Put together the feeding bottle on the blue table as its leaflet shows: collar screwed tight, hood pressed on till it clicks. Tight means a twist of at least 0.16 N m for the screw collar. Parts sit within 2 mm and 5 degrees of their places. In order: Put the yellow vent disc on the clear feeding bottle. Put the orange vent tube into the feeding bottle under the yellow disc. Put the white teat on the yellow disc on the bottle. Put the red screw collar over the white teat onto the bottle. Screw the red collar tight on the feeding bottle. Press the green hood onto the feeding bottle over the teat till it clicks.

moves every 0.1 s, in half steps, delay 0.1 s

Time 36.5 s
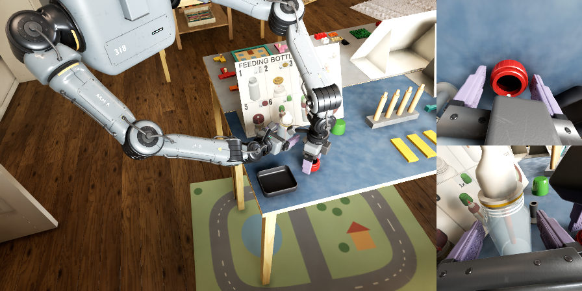C546 R546694447569526568570500429086e436632383 L564709417500600500441500419075e540595472

hold
L500500500
R500500500
hold
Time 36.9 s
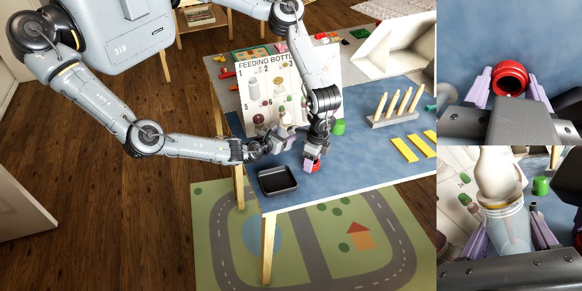C546 R546694447569526568570500428060e436632383 L564709417500600500441500419057e540595472

hold
hold
R500500500500500500491 L500482500
L499462501
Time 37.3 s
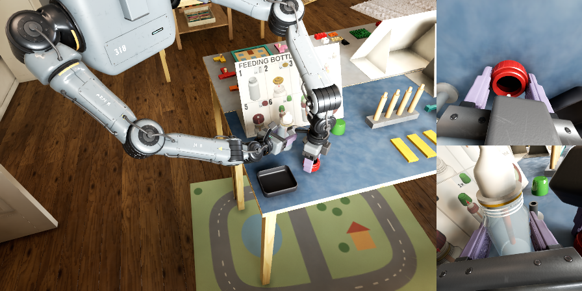C546 R546694447569526568570500428060e436632383 L564708417500600500441500419057e541594473

L497438506
L493422510e523446537
L488412516500502500500e523440543
L483412522501504501500e519444544
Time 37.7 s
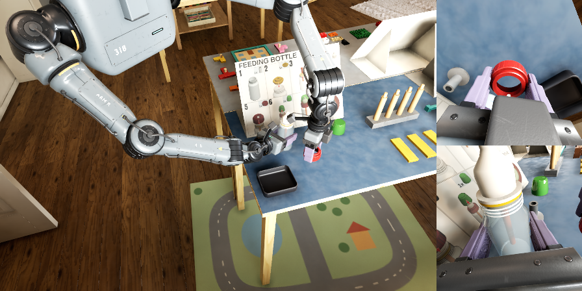C546 R546694447569526568570500428060e436632383 L562691420501600499441500419057e546584481

L477414528501506501500
L473416533501508501500
L469420540501508501500
L465424544501508501500
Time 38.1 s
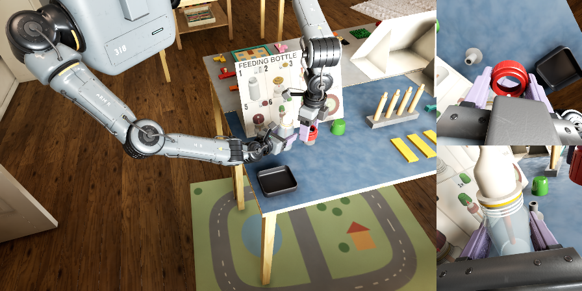C546 R546694447569526568570500428059e436632383 L557672427500600500437500423057e549573493

L462432552501508501500
L458442556500510500500e498458562
L452466559501512501500e496458555
L455492556501510501500e494480546
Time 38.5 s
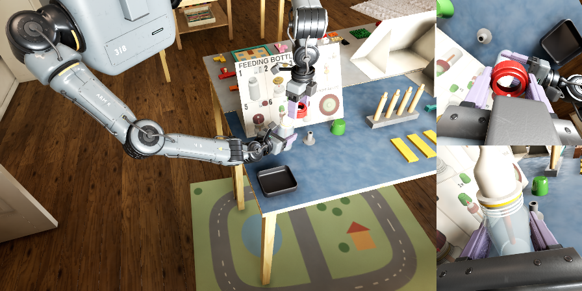C546 R546694447569526568570500428059e436632383 L548660439501600500431500428057e549565507

L469512537501506501500
L488522516
L496520504
L499510501
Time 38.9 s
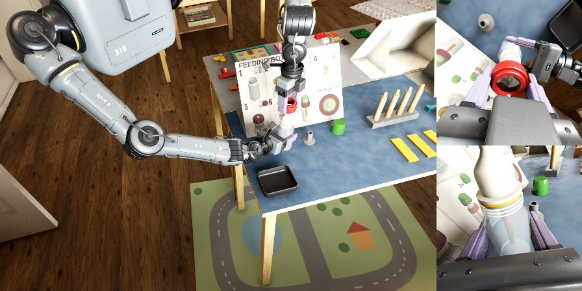C546 R546694447569526568570500428059e436632383 L543663444500600500429500430057e549566511

hold
hold
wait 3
L500514497
L501528496
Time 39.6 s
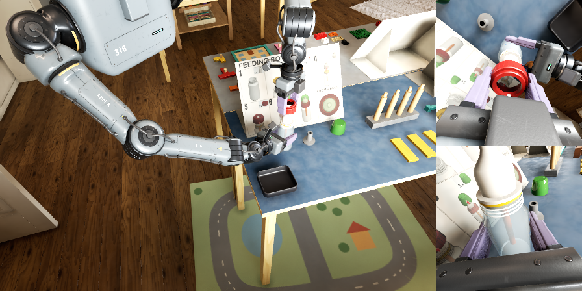C546 R546694447569526568570500428059e436632383 L543664444500600500429500430057e549567511

L500538497
L500540500
L500536500
L500528500
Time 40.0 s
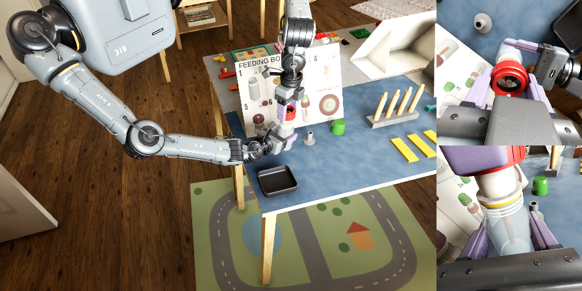C546 R546694447569526568570500428059e436632383 L544672444500600501429501430057e549571508

L500516500
hold
hold
hold
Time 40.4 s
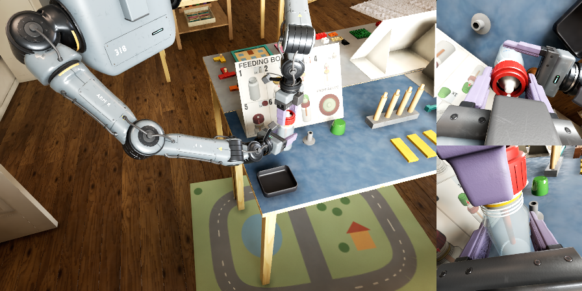C546 R546694447569526568570500428059e436632383 L543675444500600500429500430057e549572508

L500502500
L501506501
L500508503
L500508500
L500512500
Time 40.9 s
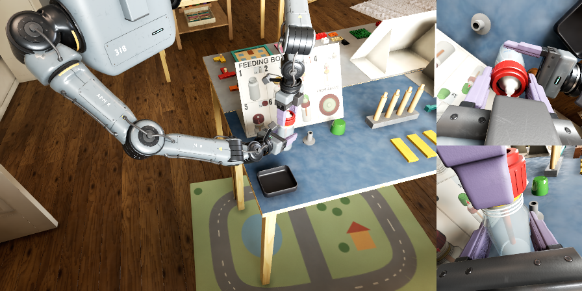C546 R546694447569526568570500428059e436632383 L544676444500600500429500430057e549572508

L499514501500502500500
L499498501500500500500
L497498503
hold
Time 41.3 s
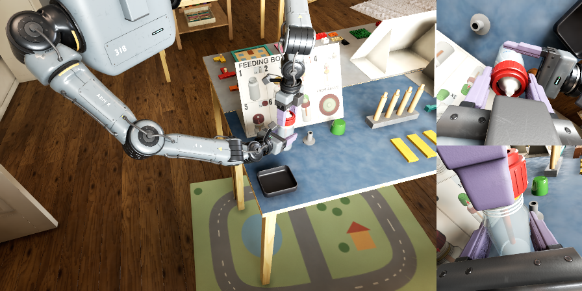C546 R546694447569526568570500428059e436632383 L544676444500600500429500430057e549573509

L500500500
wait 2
L499492501
L499484501
L501484501
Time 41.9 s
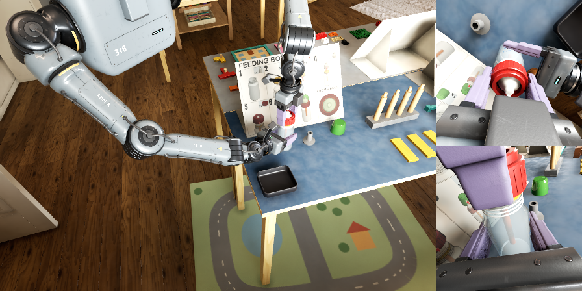C546 R546694447569526568570500428059e436632383 L543675444500600500429500430057e549572509

L503486500
L500492500
L499496499
hold
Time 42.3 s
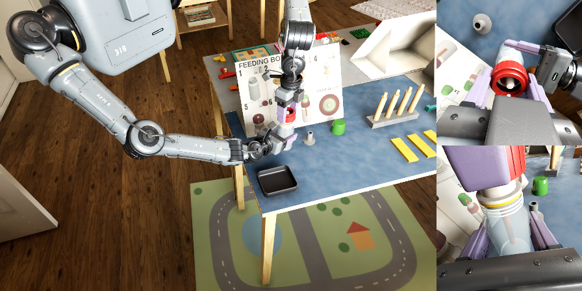C546 R546694447569526568570500428059e436632383 L544673444500600500429500430057e549571510

hold
hold
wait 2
L500500500503502503500
L500500500504500504500
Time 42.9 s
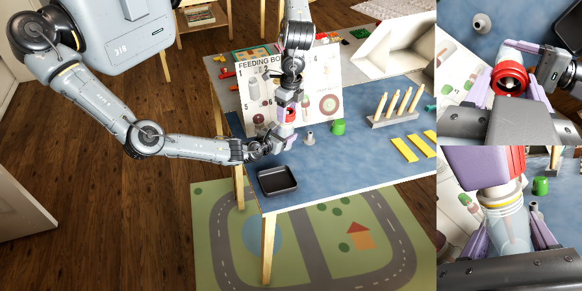C546 R546694447569526568570500428059e436632383 L543673444499600501428500430057e549571509

L500500500506500503500
L500500503504500501500
L499500501501500501500
L500500500
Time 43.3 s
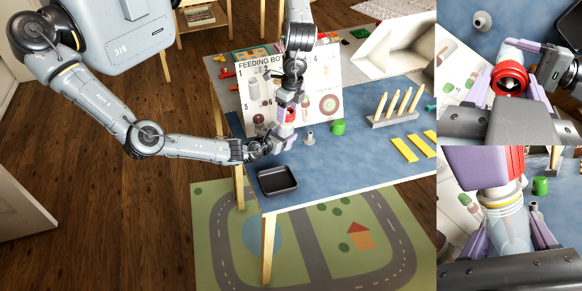C546 R546694447569526568570500428059e436632383 L543673444498600503429501430057e549571507

hold
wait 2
L500502500
L500506500
L500510500
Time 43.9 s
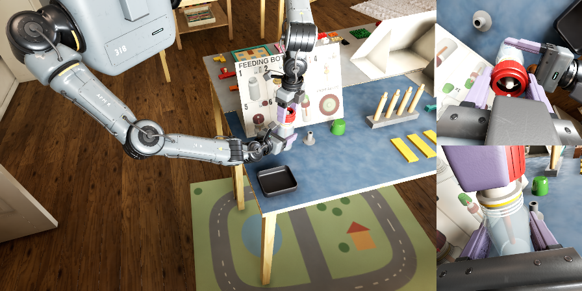C546 R546694447569526568570500428059e436632383 L543673444498600503429501430057e549571507

L500510500
L500510500
L500510500
L500510500
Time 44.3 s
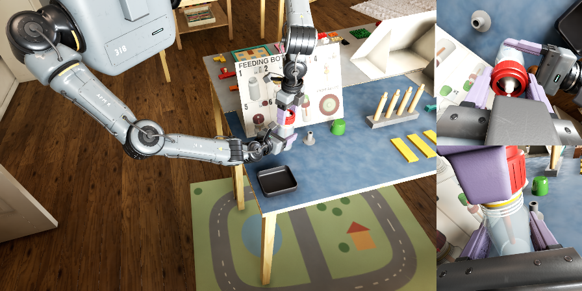C546 R546694447569526568570500428059e436632383 L543676444498600503429501430057e549573506

L500510500
L500510500
L500512500
L499500501
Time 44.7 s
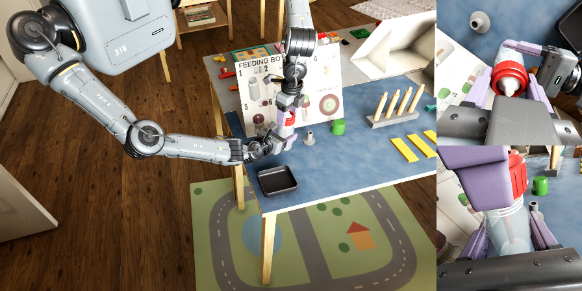C546 R546694447569526568570501428059e436632383 L544677444498600503429500430057e549573506

hold
hold
hold
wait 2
L500492500
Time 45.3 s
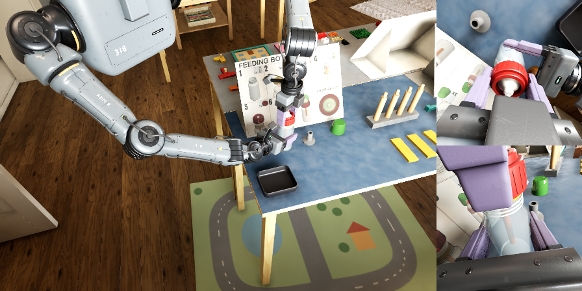C546 R546694447569526568570500428059e436632383 L543677444498600503429501430057e549573506

L500484500
L501482499
L501486499
L500490500
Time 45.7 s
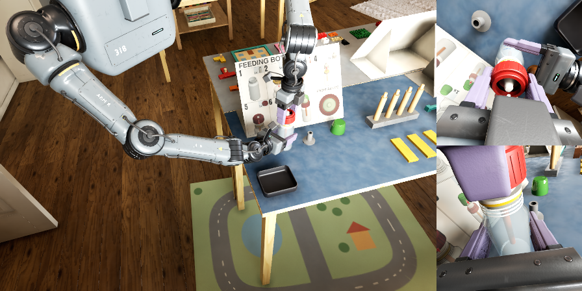C546 R546694447569526568570500428059e436632383 L543674444498600503429501430057e549572507

hold
hold
L500500500
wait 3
L500500500504500504500
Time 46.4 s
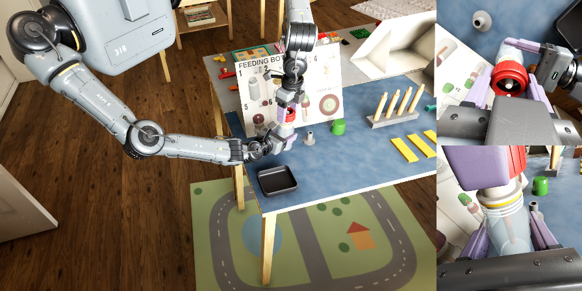C546 R546694447569526568570500428059e436632383 L543673444498600503429501430057e549572507

L500500500507500507500
L500500500509500505500
L499500501509500505500
hold
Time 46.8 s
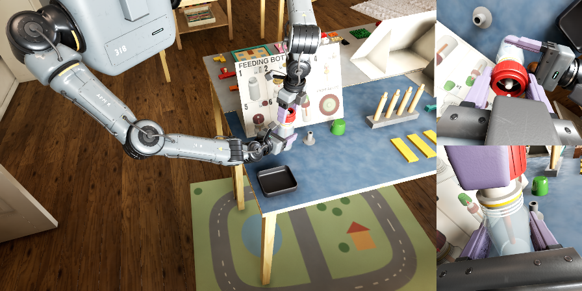C546 R546694447569526568570500428059e436632383 L543673444493599509428502430057e549572503

hold
hold
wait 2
L503502500
L503506500
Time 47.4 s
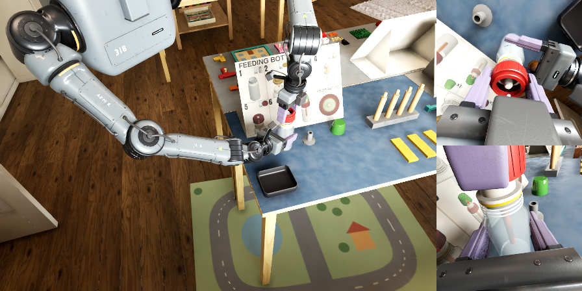C546 R546694447569526568570500428059e436632383 L543673444493599510428502430057e549572502

L501510499
L500510500
L500510500
L500510500
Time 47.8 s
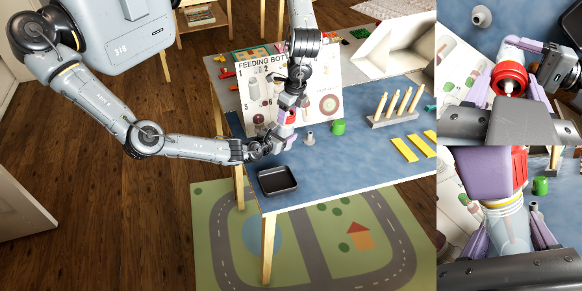C546 R546694447569526568570500428059e436632383 L544675444493599510428502430057e549573502

L500510500
L500510500
L500510500
L500512500
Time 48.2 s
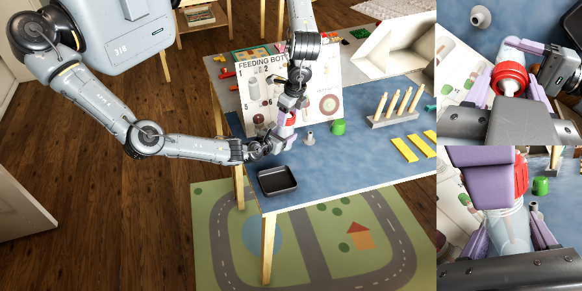C546 R546694447569526568570500428059e436632383 L544677444492599510428502430057e549574501

L500500500
hold
hold
hold
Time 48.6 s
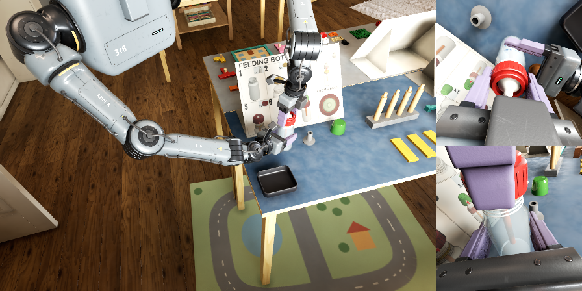C546 R546694447569526568570500428059e436632383 L544677444493599510428502430057e549574502

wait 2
L500492500
L500484500
L500482500
L500486500
